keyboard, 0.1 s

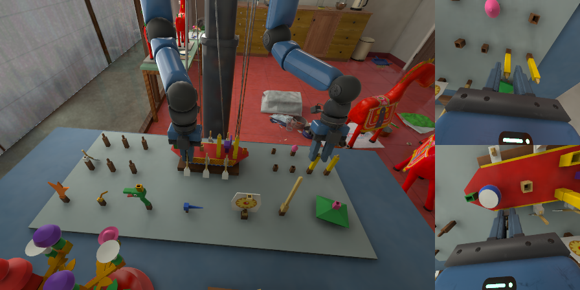R -80 477 439, 0 100 1, 100 0 -7, 11. L 353 462 439, -1 98 -21, 100 0 -5, 29. Base. Camera 560, 3 69 72, 100 -4 0

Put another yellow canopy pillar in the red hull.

R> f1 x4 L> x18
